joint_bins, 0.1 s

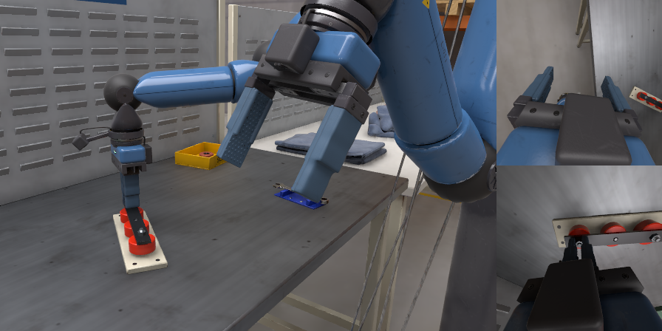R joints -12 42 44 0 -86 170, 650 -93 62, -1 0 -100, -38 92 0, 12. L joints 28 8 137 0 -115 5, 444 407 284, 45 24 -86, 53 -85 4, 94. Torso joints 785. Base. Camera 503 766 391, -11 -95 -28, -99 11 2

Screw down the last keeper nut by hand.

128 128 128 128 128 128 74 128 128 128 128 128 128 255 128 128 128 128
